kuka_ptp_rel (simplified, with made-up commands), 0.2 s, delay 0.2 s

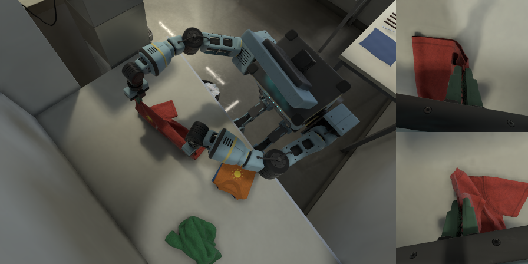R joints -42 147 63 47 111 -83 -92, 684 -388 143, 5 0 -100, -98 -21 -5, 4. L joints 130 2 -91 63 94 -91 -18, 600 -16 142, 6 0 -100, 98 20 6, 4. Torso joints 313. Base. Camera 817 219 1117, -28 -29 -92, -83 55 8

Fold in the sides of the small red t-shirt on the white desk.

R: PTP_REL {A1 -0.15, A2 -1.09, A3 0.52, A4 1.93, A5 -1.02, A6 4.76, A7 0.93}
R: GRIP(0.0)
L: PTP_REL {A1 0.59, A2 0.90, A3 -1.20, A4 3.83, A5 -3.50, A6 2.07, A7 3.06}
L: GRIP(0.0)
